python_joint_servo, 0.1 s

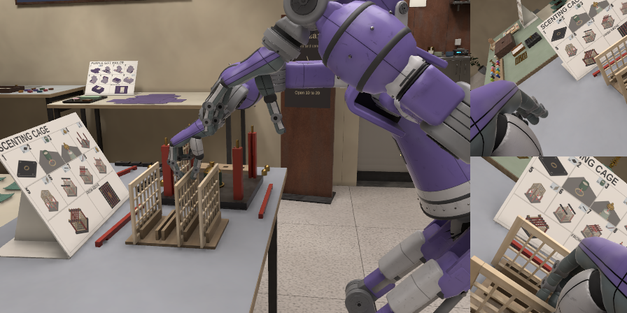R joints 122 -6 -93 77 54 -83 86, 555 168 154, 1 0 -100, 100 0 1, 13, tips 15 33 125, 24 60 126, 7 62 125, -10 41 65. L joints -32 77 101 119 93 -90 15, 368 440 325, 0 0 -100, -100 0 0, 96, tips 15 12 123, 21 -106 124, 4 -106 125, -13 -107 122. Torso joints 360. Base. Camera 246 1229 481, 17 -95 -25, -99 -17 -2
right.servo_j([2.128, -0.112, -1.630, 1.336, 0.944, -1.452, 1.506])
right.gripper.move(0.013)
right.move_thumb(0.015, 0.033, 0.125)
right.move_index(0.024, 0.060, 0.126)
right.move_middle(0.007, 0.062, 0.125)
right.move_ring(-0.010, 0.041, 0.065)
left.servo_j([-0.554, 1.337, 1.763, 2.068, 1.617, -1.570, 0.267])
left.gripper.move(0.096)
left.move_thumb(0.015, 0.012, 0.123)
left.move_index(0.021, -0.106, 0.124)
left.move_middle(0.004, -0.106, 0.125)
left.move_ring(-0.013, -0.107, 0.122)
torso.move(0.360)
base.move(0.000, 0.000, 0.000)

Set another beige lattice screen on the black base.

right.gripper.move(0.003)
right.move_thumb(0.015, 0.039, 0.125)
right.move_index(0.024, 0.054, 0.126)
right.move_middle(0.007, 0.057, 0.125)
right.move_ring(-0.010, 0.041, 0.066)
